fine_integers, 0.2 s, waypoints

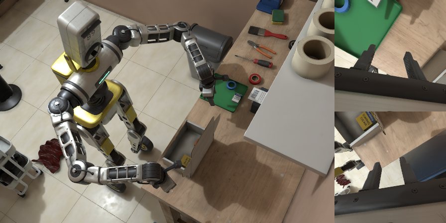R 567 -229 220, 9 24 -97, 94 -35 0, 40. L 509 274 104, 20 7 -98, 37 -93 1, 61. Base. Camera 901 -566 1560, -33 39 -86, 85 52 -9
56727,-22861,22028,-24392,-16995,-3185,3971,50866,27400,10402,-30342,-5844,-3325,6133,0,0,0

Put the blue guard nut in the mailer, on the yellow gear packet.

56764,-22859,22002,-24396,-16996,-3181,3970,51519,33284,10002,-28138,-11424,-2982,6733,11,1,0
